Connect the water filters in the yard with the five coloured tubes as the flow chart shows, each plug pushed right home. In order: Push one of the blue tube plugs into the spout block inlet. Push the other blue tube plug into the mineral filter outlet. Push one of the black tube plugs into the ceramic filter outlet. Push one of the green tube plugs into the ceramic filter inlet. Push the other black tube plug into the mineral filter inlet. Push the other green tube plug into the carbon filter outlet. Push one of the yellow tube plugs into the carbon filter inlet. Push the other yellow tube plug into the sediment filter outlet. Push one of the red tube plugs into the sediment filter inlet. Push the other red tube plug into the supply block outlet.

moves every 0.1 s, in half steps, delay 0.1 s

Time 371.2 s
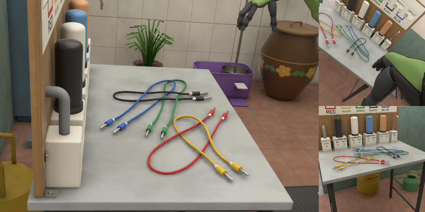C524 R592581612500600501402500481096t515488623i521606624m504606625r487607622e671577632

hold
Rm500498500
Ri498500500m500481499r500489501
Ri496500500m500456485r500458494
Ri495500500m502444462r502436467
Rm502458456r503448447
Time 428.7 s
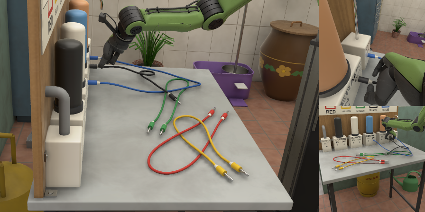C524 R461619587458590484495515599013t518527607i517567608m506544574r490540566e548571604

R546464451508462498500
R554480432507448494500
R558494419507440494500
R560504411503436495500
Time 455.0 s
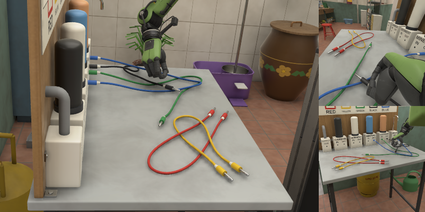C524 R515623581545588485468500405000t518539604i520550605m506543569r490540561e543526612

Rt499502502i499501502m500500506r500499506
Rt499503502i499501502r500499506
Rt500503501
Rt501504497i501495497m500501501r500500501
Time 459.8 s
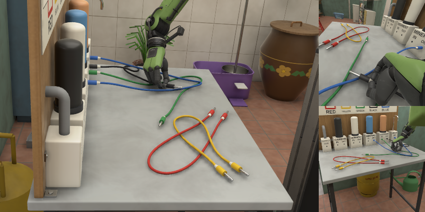C524 R515630580537591484459500409000t517536606i519553608m507544564r490541557e546529615

R500458500492498480500i503484489m500500499r500501499
R500472498496498486500
R502490498
hold
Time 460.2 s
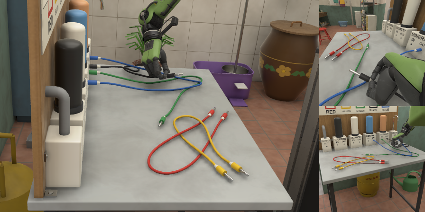C524 R515623580548586480461501408000t517537606i519553608m507545563r490543556e544528613

hold
hold
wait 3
R486486474492506496500
R469474448488514494500
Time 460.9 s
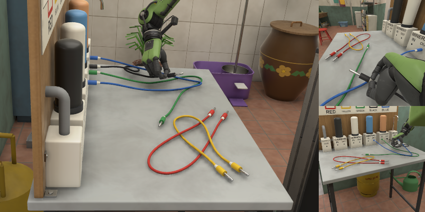C524 R515622579549585479460500408000t517537606i519553608m507545563r490543555e544528613

R461474432490518492500
R459480426496522492500
R459486422500526494500
R461492422502530496500
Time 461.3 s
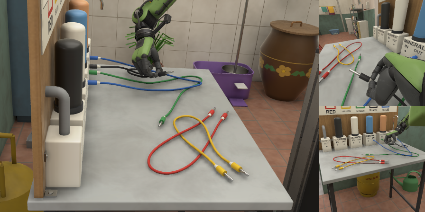C524 R507617564549581467447498415000t517537606i519553608m507545562r490543555e543529611

R463498420504534498500
R463500422506536500500
R465502428504536504500
R469504434504536506500
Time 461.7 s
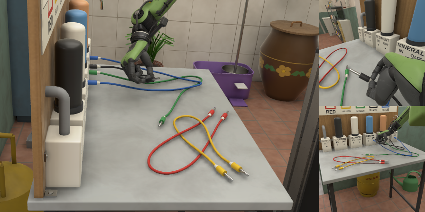C524 R498617547541581459428502431000t517537606i519553608m507545562r490543555e540528608

R473504444502538508500
R475504450500538510500
R480502458500538510500
R482500464500536510500
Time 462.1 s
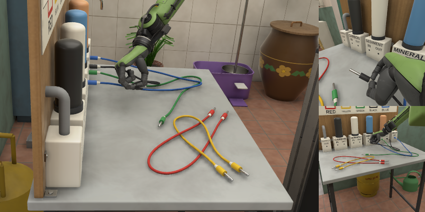C524 R492617535524584451411498454000t517537606i519553608m507545562r490543555e541530608

R484500470500536512500
R484500476500536510500
R486498482500536510500
R486498486500538508500
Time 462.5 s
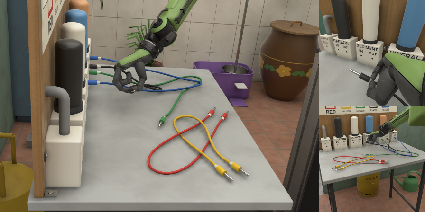C524 R487617529504585447403491479000t517537606i519553608m507545562r490543555e544536609

R488498490502538506500
R490498494502538506500
R492498498502536504500
R494498502502536502500
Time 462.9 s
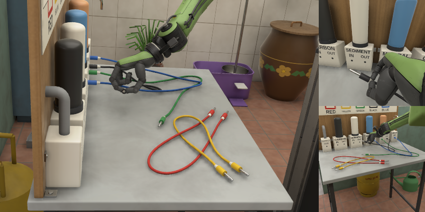C524 R484617527485585450401487507000t517537606i519553608m507545562r490543555e548546608

R494498504504538500500
R492500506504538498500
R492500510502536496500
R492498512502536496500
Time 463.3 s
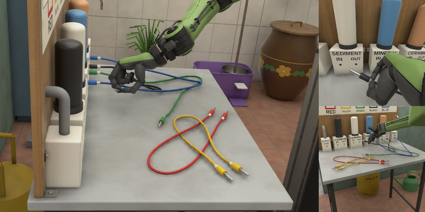C524 R483617529473586457407487534000t517537606i519553608m507545562r490543555e552557604

R494498514504538496500
R494498516504538494500
R496498516504536494500
R498500518504536492500
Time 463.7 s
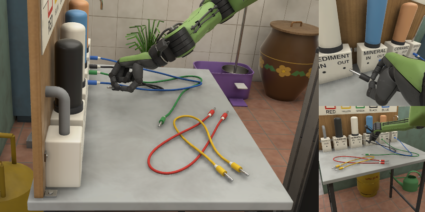C524 R481617533466588468419490558000t517537606i519553608m507545562r490543555e554564598

R498500518504538492500
R500498518502538492500
R502498518502536492500
R504498518504536492500
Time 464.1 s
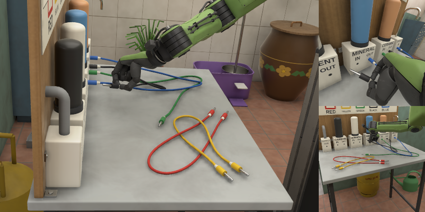C524 R481617537464591479438493578000t517537606i519553608m507545562r490543555e554569590

R504498514504536490500
R504500512504536488500
R506500510504536488500
R506500508504534488500
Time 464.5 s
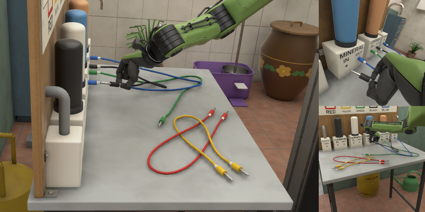C524 R482617540467594491461495592000t517537606i519553608m507545562r490543555e553572581

R504506504504532484500
R498510498502532482500
R484516490500524484500
R474518490498514486500
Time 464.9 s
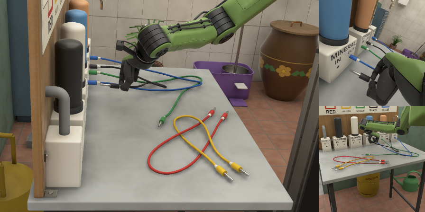C524 R482619540478597500484497599000t517537606i519553608m507545562r490543555e550573569

R482512494498506492500
R494504498
hold
hold
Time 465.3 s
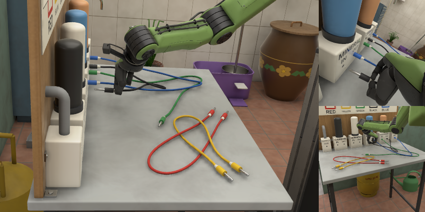C524 R479622539483598499488499599000t517537606i519553608m507545562r490543555e548571562

hold
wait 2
R500498502
hold
R500500500500502500500
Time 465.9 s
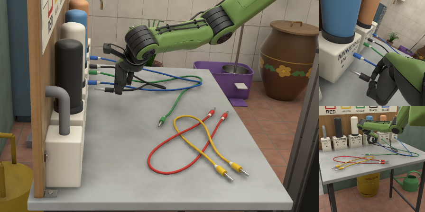C524 R479621539482598499488499599000t517537606i519553608m507545562r490543555e548571562

hold
R500500498
R492502498498502500500
R484504496
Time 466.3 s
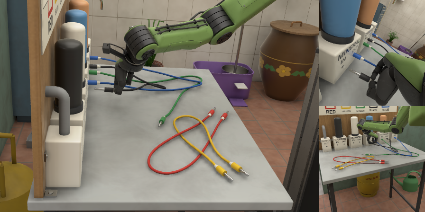C524 R479622539482598499488499599000t517537606i519553608m507545562r490543555e548571562

R480504496496502498500
R480502496496502498500
R480500496
R484500498496500500500
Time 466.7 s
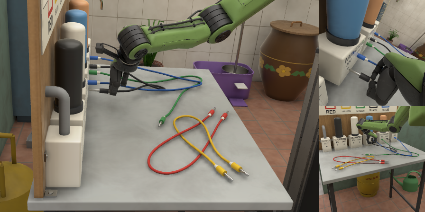C524 R475623539483599497490501600000t517537606i519553608m507545562r490543555e546569558

R490498500
hold
R500500500
hold
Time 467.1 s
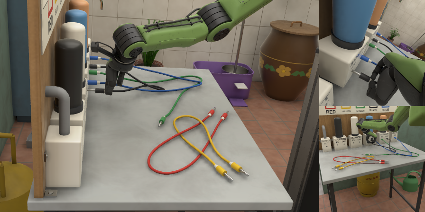C524 R473622538483599496490503599000t517537606i519553608m507545562r490543555e545568557

hold
R494494500498500506500
R488490498496500512500
R486492498494500516500
R484496498492502518500
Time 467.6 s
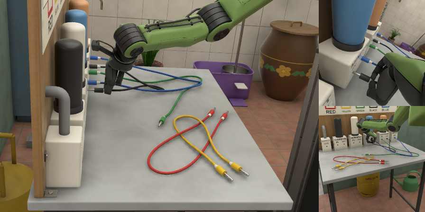C524 R472622538479598495490503599000t517537606i519553608m507545562r490543555e545568558

R482500498492502518500
R480500496490502518500
R478496496490500518500i504483487
R474496496492500514500
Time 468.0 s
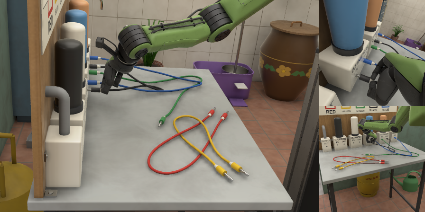C524 R469622538467594490491507599000t515537606i519554609m507545562r490543555e546569561

R472498496494500508500
R474496496496500504500
R480494496
R482494496
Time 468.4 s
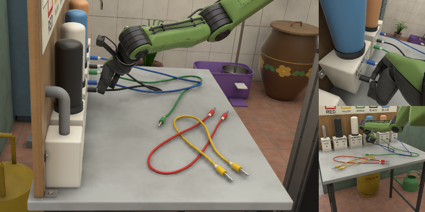C524 R466622538462591487491510599000t515537606i519554609m507545562r490543555e546569562

R488496498
R496498500
R502498500500500502500
R506498500
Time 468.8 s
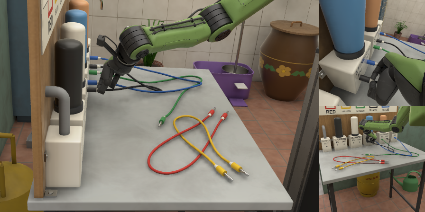C524 R466622538461591486490511599000t515537606i519554609m507545562r490543555e546570563

R506498500502500500500
hold
hold
R502498500500500500500t503515491i503485489m500500501r500500501
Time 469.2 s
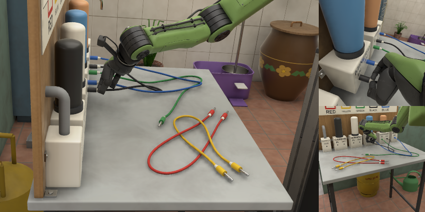C524 R466622538461591487490510599000t516537606i519553609m507545562r490543555e547570563

R500500500t502506496i501496495m500499505r500499505
Rt502495500i499508498m500499509r500498508
Rt501492499i498512499m500500508r500499507
Rt501490501i498513500r500499506
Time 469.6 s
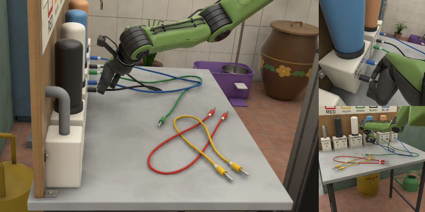C524 R466622537461591487490510599000t517535605i519557607m507543569r490541561e547570563

R502494500i499507501m500500502
R514468498504496502500t500497501m500500503r500499502
R528444498508492504500
R540456494510480504500
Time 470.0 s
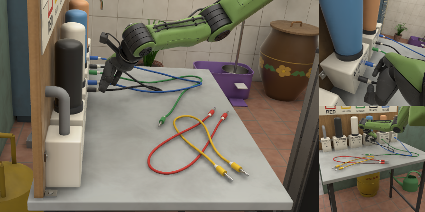C524 R468617537460591488488508599013t517527606i517567608m507544573r490540566e547570565

R546484488508470502500
R548502486508464500500
R548510484506462500500
R550512483504462500500
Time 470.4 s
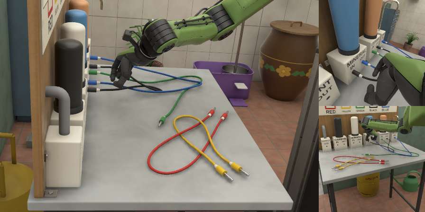C524 R478614535462591485466501594013t517527607i517567608m507544574r490540566e550572575

R552510485504462500500
R552508485502462502500
R552506483500462502500
R554504483502462500500
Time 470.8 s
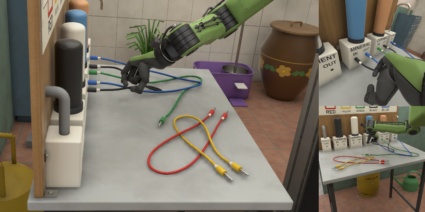C524 R489616531466591477441499581013t517527607i517567608m507544574r490540566e556573586

R556506483502464498500
R558508483502464498500
R558508485502462498500
R556506487502462498500
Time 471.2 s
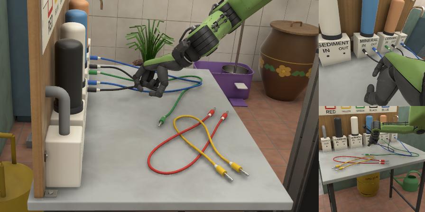C524 R502617528475592470421498561013t517527607i517567608m507544574r490540566e560571595

R552506487502462498500
R550508487502462498500
R548514490500464498500
R540532492500470496500
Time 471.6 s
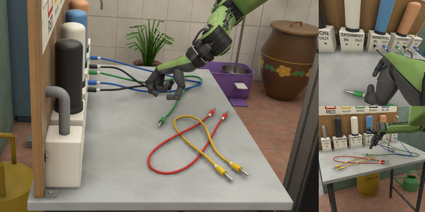C524 R513618525485593466407498536013t517527607i517567608m507544574r490540566e563568604

R528544494502476494500
R516534498
R506512500500496498500
hold
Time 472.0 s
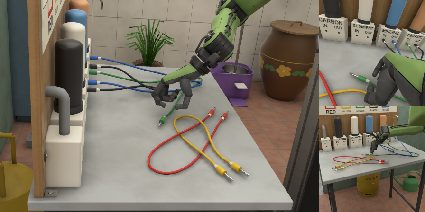C524 R518625524493593465403501523013t517527607i517567608m507544574r490540566e567569607

hold
R492510494500498500500t500503500i500496500
R484520490500494500500t500504499i500497499m500500499
R482526490500494500500t500503500i500497500m499500500
